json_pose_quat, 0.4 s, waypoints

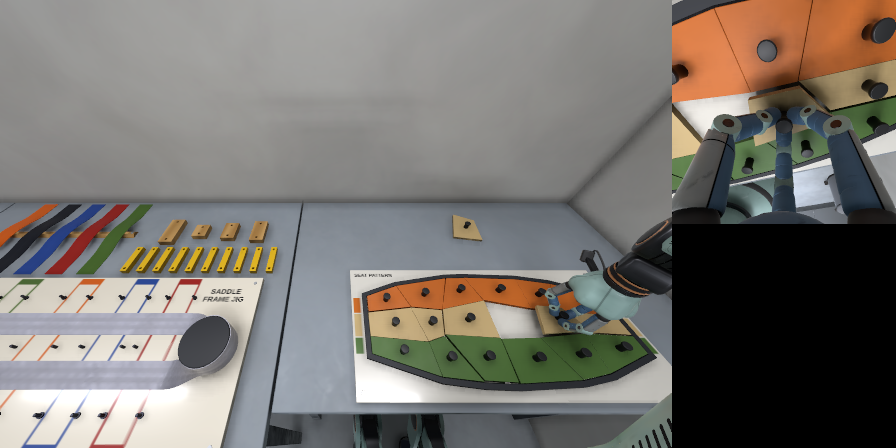R 272 -307 49, 0 -1 -100, -75 -66 0, 9, tips 0 -12 146, 11 6 146, -11 6 146. Base. Head 0 46. Camera 67 210 562, 70 0 -72, 0 -100 0
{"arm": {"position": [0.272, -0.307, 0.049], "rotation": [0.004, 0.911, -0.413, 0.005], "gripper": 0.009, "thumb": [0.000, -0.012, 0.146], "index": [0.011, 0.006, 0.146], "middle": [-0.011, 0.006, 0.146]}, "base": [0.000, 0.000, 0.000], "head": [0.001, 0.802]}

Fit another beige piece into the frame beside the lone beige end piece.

{"arm": {"position": [0.272, -0.302, 0.042], "rotation": [0.012, 0.914, -0.405, 0.018], "gripper": 0.000, "thumb": [0.000, -0.003, 0.141], "index": [-0.003, -0.003, 0.138], "middle": [0.002, -0.001, 0.138]}}
